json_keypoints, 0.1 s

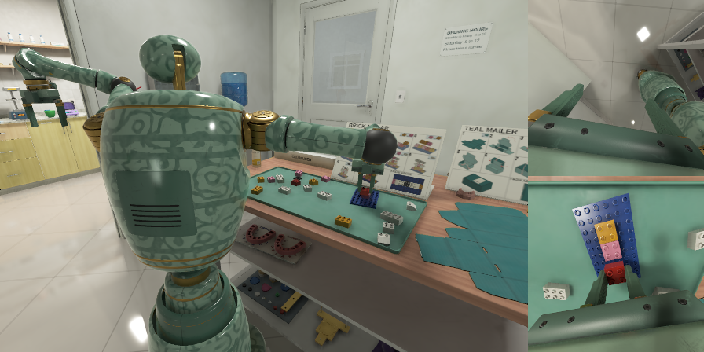R 281 -624 60, 0 -1 -100, -42 -91 1, 30. L 252 580 335, 0 0 -100, 0 -100 0, 110. Base. Camera -642 -295 453, 94 7 -34, 7 -100 -2
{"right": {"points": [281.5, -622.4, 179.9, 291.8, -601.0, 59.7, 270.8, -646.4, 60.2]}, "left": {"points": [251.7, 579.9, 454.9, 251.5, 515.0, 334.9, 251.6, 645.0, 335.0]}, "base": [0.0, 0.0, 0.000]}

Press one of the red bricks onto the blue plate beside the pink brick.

{"right": {"points": [281.8, -622.5, 172.5, 290.0, -605.5, 52.3, 273.2, -642.0, 52.8]}, "left": {"points": [251.6, 580.1, 454.9, 251.4, 515.1, 334.9, 251.5, 645.1, 334.9]}}
